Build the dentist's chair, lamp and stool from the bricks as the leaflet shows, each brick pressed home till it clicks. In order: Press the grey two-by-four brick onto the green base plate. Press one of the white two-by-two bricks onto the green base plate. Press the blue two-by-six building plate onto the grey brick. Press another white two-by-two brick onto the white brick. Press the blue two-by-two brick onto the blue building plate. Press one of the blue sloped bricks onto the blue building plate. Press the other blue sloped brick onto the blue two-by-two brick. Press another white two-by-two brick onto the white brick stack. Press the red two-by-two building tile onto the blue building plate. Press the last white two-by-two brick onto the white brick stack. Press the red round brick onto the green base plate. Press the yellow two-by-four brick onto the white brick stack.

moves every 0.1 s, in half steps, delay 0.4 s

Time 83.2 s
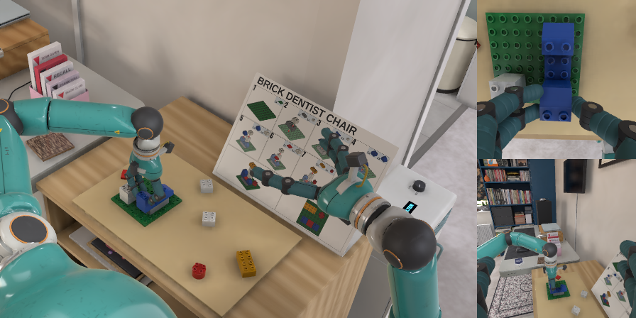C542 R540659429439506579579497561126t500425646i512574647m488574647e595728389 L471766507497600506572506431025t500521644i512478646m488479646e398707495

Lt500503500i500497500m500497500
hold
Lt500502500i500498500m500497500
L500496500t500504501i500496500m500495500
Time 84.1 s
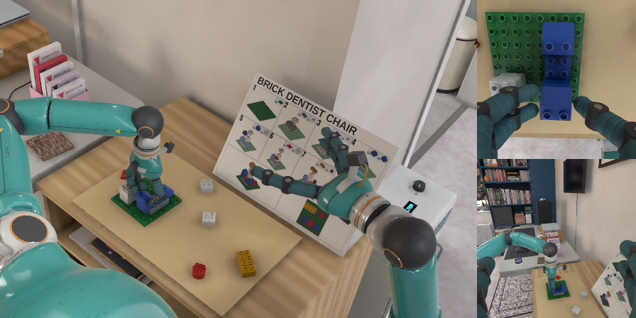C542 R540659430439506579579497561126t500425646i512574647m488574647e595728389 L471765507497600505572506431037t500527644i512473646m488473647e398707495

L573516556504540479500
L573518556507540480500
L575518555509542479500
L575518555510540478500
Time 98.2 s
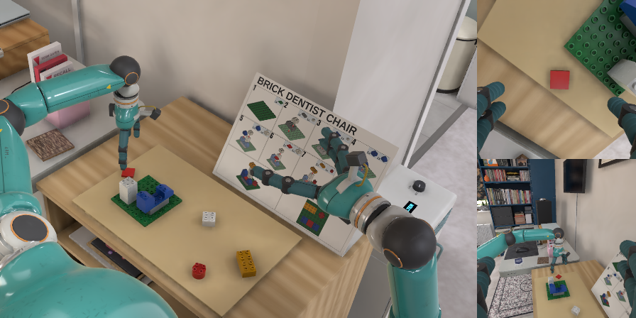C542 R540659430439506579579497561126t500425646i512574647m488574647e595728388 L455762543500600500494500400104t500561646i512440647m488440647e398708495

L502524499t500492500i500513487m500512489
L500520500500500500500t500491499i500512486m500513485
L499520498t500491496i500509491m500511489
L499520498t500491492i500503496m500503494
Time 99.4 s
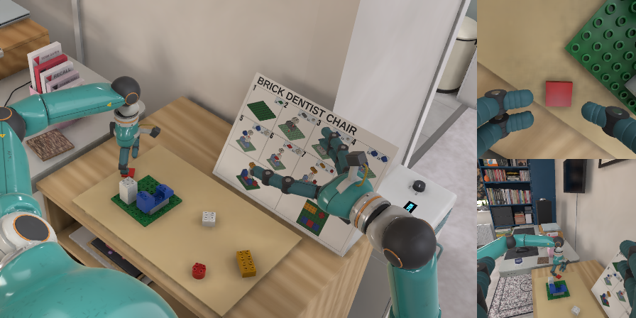C542 R540659430439506579579497561126t500425646i512574647m488574647e595728388 L455775543500600500494499400043t500531631i512471631m488471630e397712495

L500532496501496497500t500494498i500506498m500506498
L501538497t500498499i500501500m500500499
L497534499t500499499i500498501m500498500
L500520500
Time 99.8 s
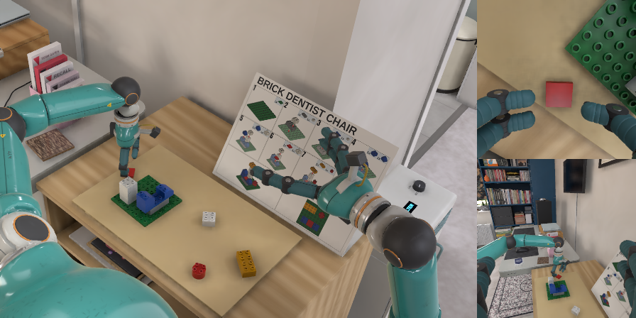C542 R540659430439506579579497561126t500425646i512574647m488574647e595728388 L455775543500600500494500400042t500531631i512472631m488472631e398713495

L500506500t500501500
Lt500501500m500498501
Li500498501
Lt500496500i500503501m500503501
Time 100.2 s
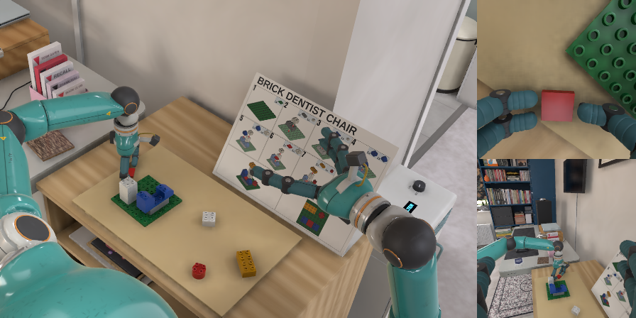C542 R540659430439506579579497561126t500425646i512574647m488574647e595728388 L455782542501600500496500400037t500528630i512474630m488474630e397715495

Lt500488501i500511501m500511501
Lt500493498i500505499m500504499
Lt500488494i500510495m500510496
Lt500485490i500513492m500513493
L500500500t500486492i500512494m500512494
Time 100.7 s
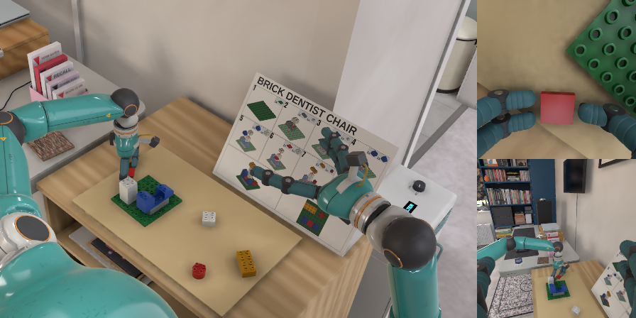C542 R540659430439506579579497561126t500425646i512574647m488574647e595728388 L455783542501600500496500400032t500525630i512475631m488475631e397715495

L500498500t500485492i500513495m500513495
L500496500
L500494500
L500490500
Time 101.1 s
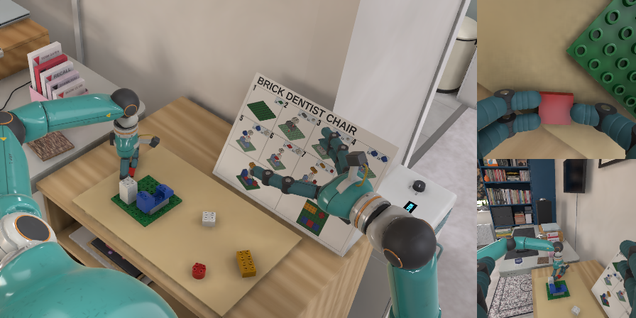C542 R540659430439506579579497561126t500425646i512574647m488574647e595728388 L455783542501600500496500400026t500521629i512478629m488478629e397715495

L500484500
L500470500
L500452500500498500500e500474500
L504438498500486500500
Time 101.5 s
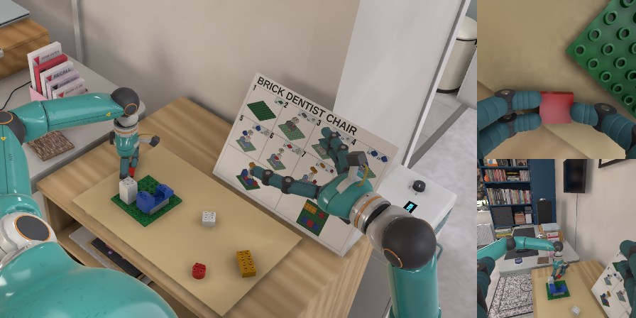C542 R540659430439506579579497561126t500425646i512574647m488574647e595728388 L455782542501600500496500400025t500521630i512479630m488479629e397715495

L508432492498468501500
L512442486498444501500
L514458481501426502500
L515474479501418502500
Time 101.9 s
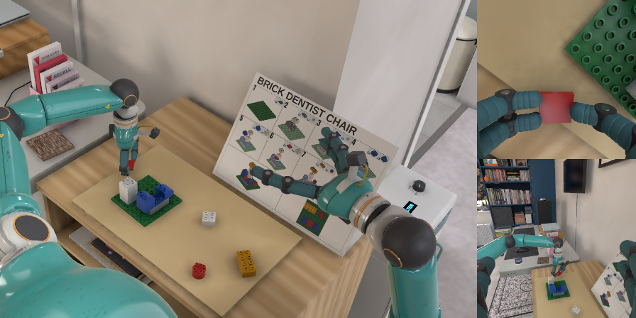C542 R540659430439506579579497561126t500425646i512574647m488574647e595728389 L455772542501600500500500400025t500521630i512479629m488479629e396711495

L516484480498418501500t500484489
L516492480497418499500
L515498479498416501500
L513500479500416500500
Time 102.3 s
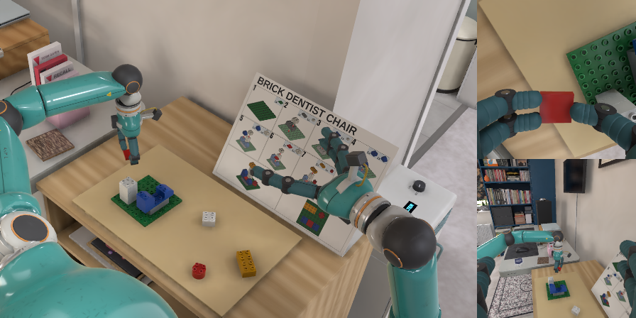C542 R540659430439506579579497561126t500425646i512574647m488574647e595728389 L458762538500600501548501413025t500521630i512479629m488479629e397707495

L515500479500416500500e501494502
L515502479500416500500e503494503
L516502480500416500500e503498501
L516502480498416501500e505498502
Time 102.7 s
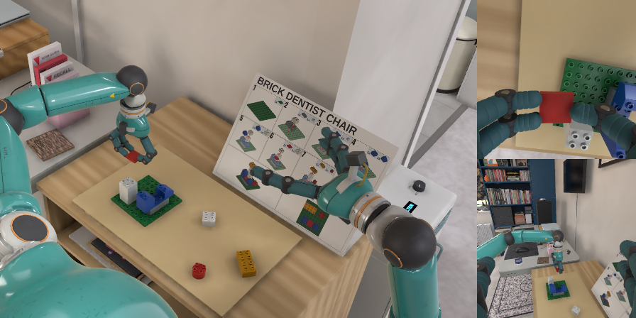C542 R540659430439506579579497561126t500425646i512574647m488574647e595728389 L461761534500600500587500450025t500521630i512479630m488479630e397707495

L515500479498416501500
L515502479500416500500
L513502479500418500500
L515502479500416500500
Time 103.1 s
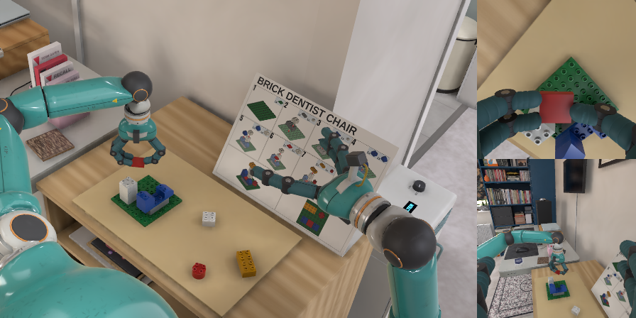C542 R540659430439506579579497561126t500425646i512574647m488574647e595728388 L464762530500600501598500518025t500521630i512479630m488479630e398706495

L515502479500416500500
L516500480500416500500
Re501500502 L516500480500416500500e507494501
L515502479500416500500
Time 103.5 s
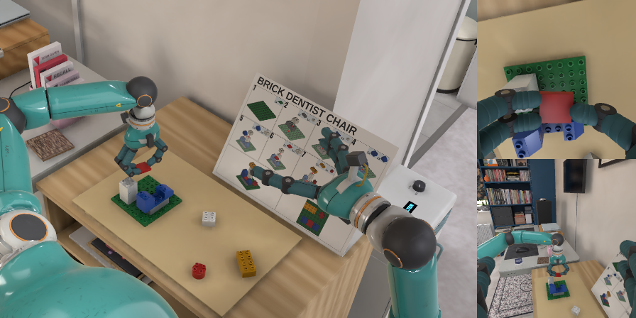C542 R540660430439506579579497561126t500425646i512574647m488574647e595728388 L467762525500600501575500566025t500521630i512479630m488479630e398706495

L515500479500416500500
L515500479500416500500
L516502480500416500500
L514502481500418500500
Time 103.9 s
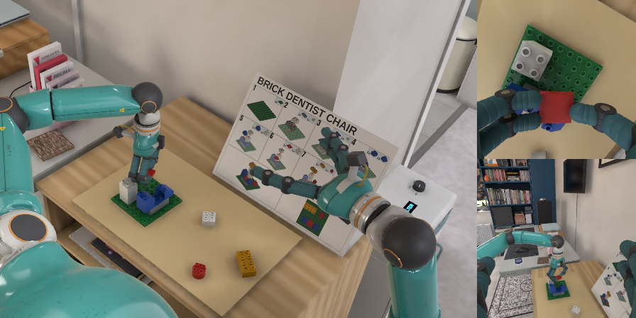C542 R540660430439506579579497561126t500425646i512574647m488574647e595728389 L471762520499600501514499599025t500521630i512479630m488479630e400706496

L514504481500420500500
L510516483500436500500
L508526488500456500500e503502503
L504520494500478500500
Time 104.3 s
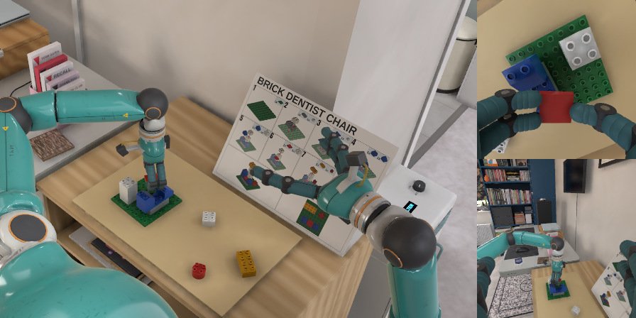C542 R540659430439506579579497561126t500425646i512574647m488574647e595728389 L474763517499600501460498592025t500521630i512479630m488479630e401706496

hold
hold
hold
L502504499502498504500
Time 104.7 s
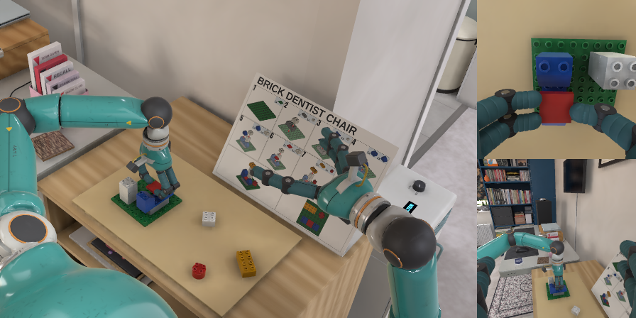C542 R540660430439506579579497561126t500425646i512574647m488574647e595728389 L476766513498600501427498568025t500521630i512479630m488479630e403707497

L504506498506498508500i500512496
L504508498506500508500
L501510497
L498510496501500502500
L498506496
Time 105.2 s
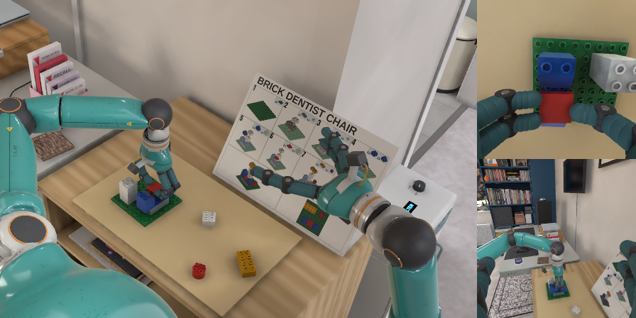C542 R540659430439506579579497561126t500425646i512574647m488574647e595728389 L476767513497600502425496567025t500521630i512479630m488479630e405707497

L498502496
L499504498
L500508500
L500512500
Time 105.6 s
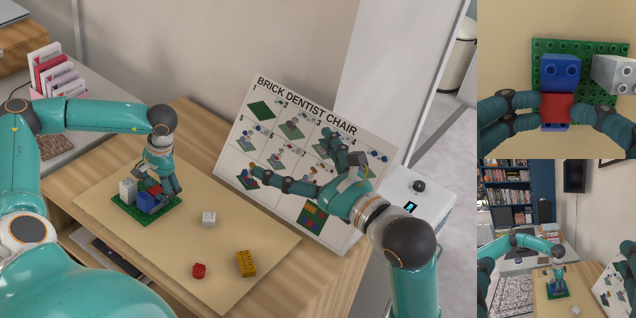C542 R540659430439506579579497561126t500425646i512574647m488574647e595728389 L476769513494600504426492566025t500521629i512479630m488478630e406708498

L498514501
L498516501
L499514503
L499510503
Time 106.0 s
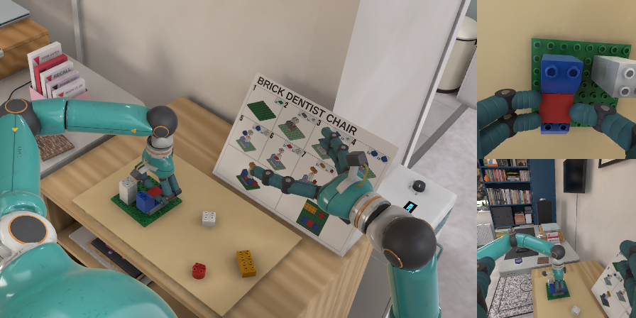C542 R540659430439506579579497561126t500425646i512574647m488574647e595728389 L476770512494600504426492567025t500521629i512478630m488478630e406708498

L499506503
L499506503
hold
hold
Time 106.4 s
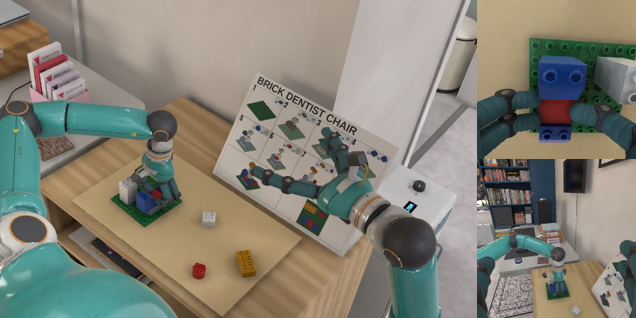C542 R540659430439506579579497561126t500425646i512574647m488574647e595728389 L476773513493600504426492567025t500521629i512478630m488478630e406710498

hold
L498506501
L498512501
L498516501
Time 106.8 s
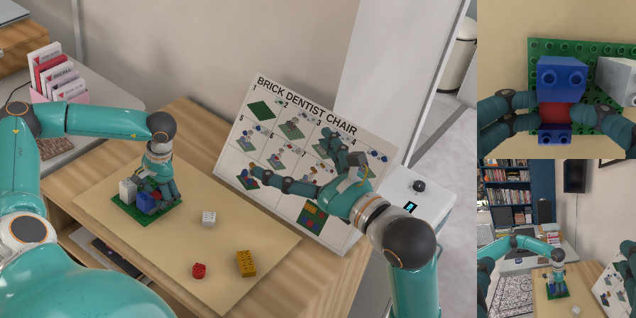C542 R540659430439506579579497561126t500425646i512574647m488574647e595728389 L476774513494600504426492567025t500521629i512478630m488478630e406710498

L498518501
L498518501
L498522501
Lt500484489m500512496
Lt500485492i500513494m500513495
hold
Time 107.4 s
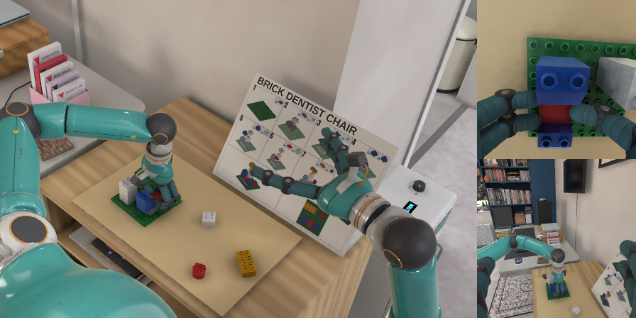C542 R540659430439506579579497561126t500425646i512574647m488574647e595728389 L476775513494600505426492567025t500521629i512479630m488478629e405710498

hold
L498510501t500492497i500507498m500507498
L498502501t500499500i500500501m500501500
L498500501t500501500i500499500m500499500
Lt500503499i500497500m500497500
Lt500505500i500496500m500496500
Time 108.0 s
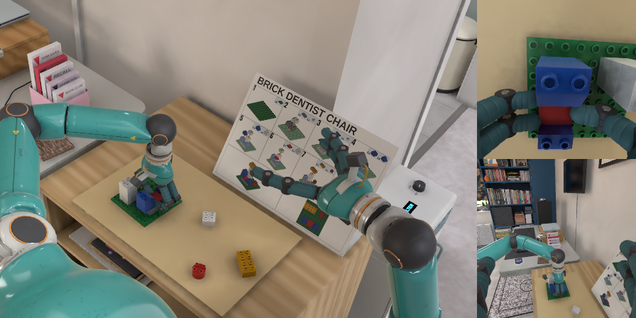C542 R540659429439506579579497561126t500425646i512574647m488574647e595728389 L476775513494600505426492567026t500522628i512479630m488478629e406711498

Lt500506500i500494500m500494500
Lt500505501m500494501
Lm500497501
L502496499500502500500t500502501
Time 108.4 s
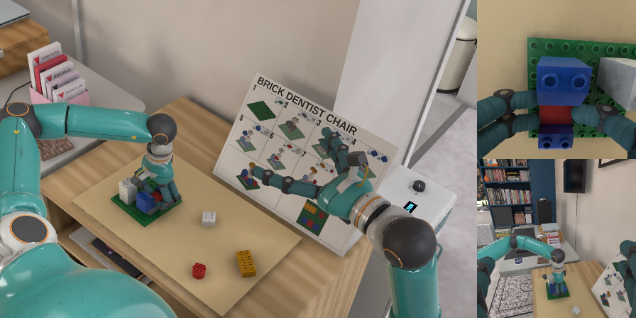C542 R540659430439506579579497561126t500425646i512574647m488574647e595728389 L476775513494600505426492567028t500523628i512477630m488477629e406710498

L508478499500512500500
L516460496503528501500
L527462493503554503500
L535472490503572503500
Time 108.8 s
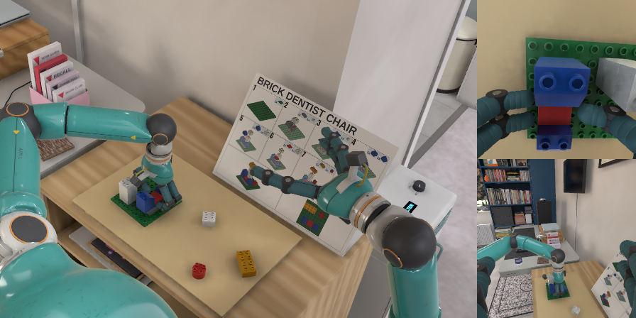C542 R540659430439506579579497561126t500425646i512574647m488574647e595728389 L475775513493600504426492567040t500529629i512472630m488471630e406710498

L533474491503566503500
L525474492503550503500e516484502
L513482495503528501500
hold
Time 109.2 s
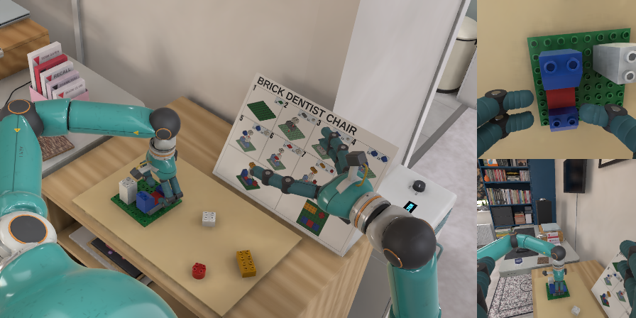C542 R540659430439506579579497561126t500425646i512574647m488574647e595728389 L480768512494600508449490585041t500530629i512471630m488471630e409709499

hold
hold
Lt500500501i500500501m500500501
Lt500505506i500495506m500495506
